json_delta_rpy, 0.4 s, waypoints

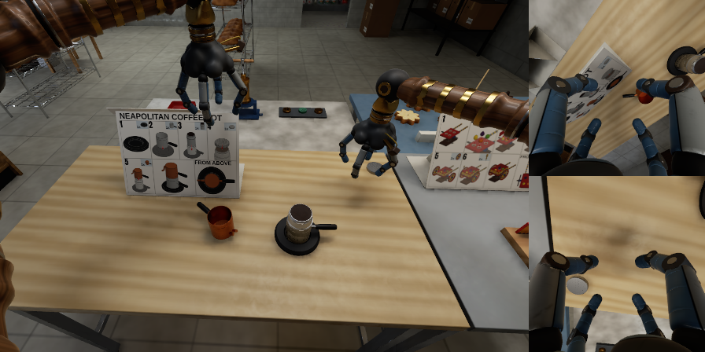R 758 -305 120, -1 0 -100, 56 83 0, 96, tips 0 -58 179, 57 0 179, 0 57 179, -57 0 179. L 740 179 332, 0 0 -100, 0 -100 0, 100, tips 0 60 179, 59 0 179, 0 -59 179, -59 0 179. Base. Camera 120 3 680, 71 4 -70, 5 -100 0

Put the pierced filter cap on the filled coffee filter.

{"right": {"position": {"x": 64.4, "y": -65.7, "z": -27.3}, "rotation": {"roll": -0.6, "pitch": -0.6, "yaw": 28.9}, "thumb": {"thumb_x": 0.0, "thumb_y": -0.3, "thumb_z": -0.1}, "index": {"index_x": 0.1, "index_y": 0.0, "index_z": -0.1}, "middle": {"middle_x": 0.0, "middle_y": 0.1, "middle_z": -0.1}, "ring": {"ring_x": -0.1, "ring_y": 0.0, "ring_z": -0.1}}, "left": {"position": {"x": 0.0, "y": 0.2, "z": 0.0}, "thumb": {"thumb_x": 0.0, "thumb_y": -0.2, "thumb_z": 0.0}, "index": {"index_x": 0.4, "index_y": 0.0, "index_z": 0.1}, "middle": {"middle_x": 0.0, "middle_y": -0.4, "middle_z": 0.1}, "ring": {"ring_x": -0.4, "ring_y": 0.0, "ring_z": 0.1}}, "base": {"forward": 0.1, "left": 0.1, "turn_left": 0.0}}
